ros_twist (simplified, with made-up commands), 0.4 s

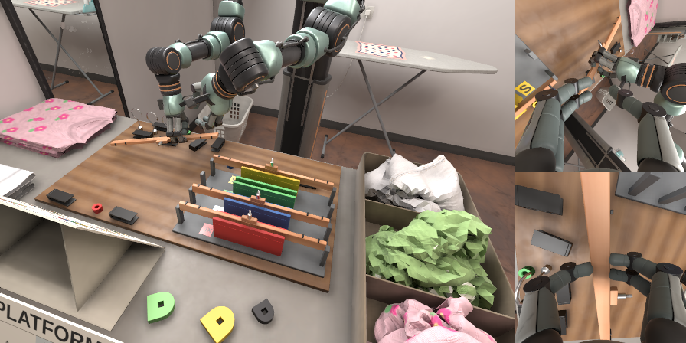R 554 -128 909, 6 20 -98, 87 47 15, 19, tips 0 -17 128, 12 18 129, -12 18 130. L 594 -10 1061, -19 -68 -71, -19 -68 71, 24, tips 0 21 145, 12 -20 147, -12 -20 147. Base. Camera 1055 423 1397, -67 -37 -64, -53 85 6

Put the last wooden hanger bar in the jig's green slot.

right_twist: {linear: {x: -0.029, y: 0.117, z: 0.097}, angular: {x: 0.58, y: -0.53, z: 0.89}}
right_gripper: {position: 0.004}
right_thumb: {thumb_x: 0.000, thumb_y: 0.000, thumb_z: 0.000}
right_index: {index_x: 0.000, index_y: 0.000, index_z: 0.000}
right_middle: {middle_x: 0.000, middle_y: 0.000, middle_z: 0.000}
left_twist: {linear: {x: 0.000, y: 0.000, z: 0.000}, angular: {x: 0.00, y: 0.00, z: 0.00}}
left_gripper: {position: 0.024}
left_thumb: {thumb_x: 0.000, thumb_y: 0.000, thumb_z: 0.000}
left_index: {index_x: 0.000, index_y: 0.000, index_z: 0.000}
left_middle: {middle_x: 0.000, middle_y: 0.000, middle_z: 0.000}
cmd_vel: {linear: {x: 0.000, y: 0.000}, angular: {z: 0.000}}
